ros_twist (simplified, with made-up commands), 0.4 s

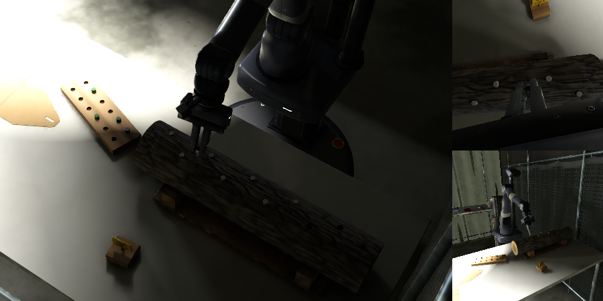R 569 46 206, 34 6 -94, 17 -98 0, 11. Base. Camera 1346 561 1519, -50 -28 -82, -55 84 5

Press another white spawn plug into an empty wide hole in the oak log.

twist: {linear: {x: 0.003, y: 0.236, z: 0.003}, angular: {x: -0.01, y: 0.01, z: 0.42}}
gripper: {position: 0.000}
cmd_vel: {linear: {x: 0.000, y: 0.000}, angular: {z: 0.000}}
